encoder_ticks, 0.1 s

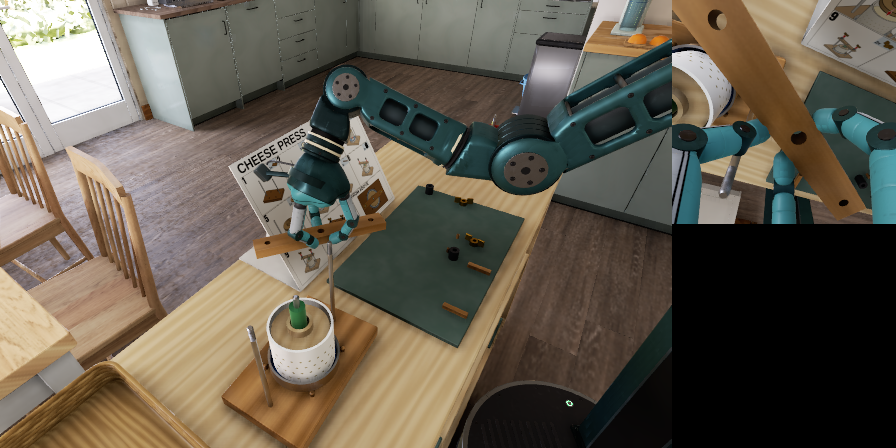R joints 14 41 71 34 -93 122, 615 -77 197, 0 -3 -100, -63 -78 3, 34, tips 0 -21 148, 30 17 152, -17 10 148. Torso joints 743. Base. Camera 542 436 626, 7 -79 -61, -100 -7 -3
2210,2516,2855,2437,995,3433,34,0,-21,148,30,17,152,-17,10,148,743,0,0,2048

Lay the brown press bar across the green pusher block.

2197,2579,2774,2461,962,3354,19,0,-15,145,5,3,141,-6,4,142,743,0,0,2048
